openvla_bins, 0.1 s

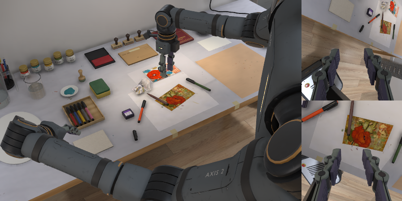R 63 -122 1343, 3 74 67, 57 -56 60, 37. L -219 109 929, 21 13 97, 46 -89 2, 42. Camera 975, -5 -75 -66

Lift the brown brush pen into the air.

123 126 132 129 132 132 72 127 112 135 141 133 130 87
